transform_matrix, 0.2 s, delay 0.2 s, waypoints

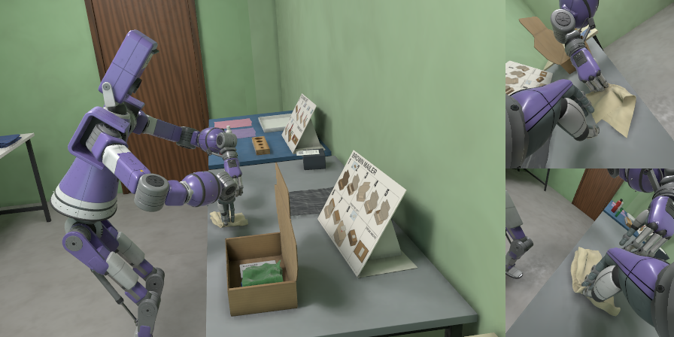R 445 -142 25, 0 1 -100, -1 100 1, 0, tips 15 39 124, 23 50 125, 5 50 126, -12 47 122. L 484 -12 88, 0 -1 -100, -15 99 -1, 27, tips 15 -26 124, 21 -67 125, 4 -68 125, -12 -68 121. Base. Camera 493 -1744 779, 5 94 -33, 99 -8 -9
right matrix: -1.000 -0.006 -0.002 0.445 -0.006 1.000 0.014 -0.142 0.002 0.014 -1.000 0.025; gripper: 0.000; thumb: 0.015 0.039 0.124; index: 0.023 0.050 0.125; middle: 0.005 0.050 0.126; ring: -0.012 0.047 0.122
left matrix: -0.988 -0.152 0.002 0.484 -0.152 0.988 -0.012 -0.012 0.000 -0.012 -1.000 0.088; gripper: 0.027; thumb: 0.015 -0.026 0.124; index: 0.021 -0.067 0.125; middle: 0.004 -0.068 0.125; ring: -0.012 -0.068 0.121
base: 0.000 0.000 0.000

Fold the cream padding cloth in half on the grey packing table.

right matrix: -1.000 -0.006 -0.002 0.445 -0.006 1.000 0.014 -0.141 0.001 0.014 -1.000 0.026; thumb: 0.019 0.069 0.110; index: 0.019 0.033 0.117; middle: 0.005 0.038 0.120
left matrix: -0.984 -0.178 0.002 0.474 -0.178 0.984 -0.012 -0.002 0.000 -0.012 -1.000 0.088; thumb: 0.015 -0.025 0.125; index: 0.021 -0.068 0.125; middle: 0.005 -0.068 0.125; ring: -0.013 -0.068 0.121
